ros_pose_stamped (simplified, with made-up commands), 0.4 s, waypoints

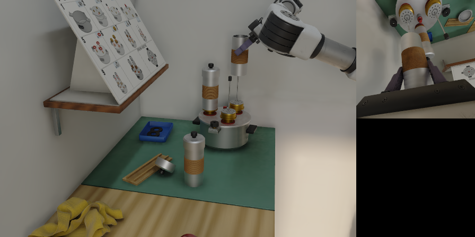R 720 -235 353, 71 -1 -70, 1 100 0, 59. Base. Camera 466 1092 633, 33 -86 -38, -94 -35 -1
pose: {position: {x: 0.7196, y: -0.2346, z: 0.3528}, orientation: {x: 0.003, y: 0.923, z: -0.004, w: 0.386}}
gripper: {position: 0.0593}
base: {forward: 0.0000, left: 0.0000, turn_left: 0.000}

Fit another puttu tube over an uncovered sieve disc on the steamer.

pose: {position: {x: 0.7203, y: -0.2331, z: 0.2650}, orientation: {x: 0.004, y: 0.923, z: -0.005, w: 0.385}}
gripper: {position: 0.0496}
base: {forward: 0.0001, left: 0.0001, turn_left: 0.000}
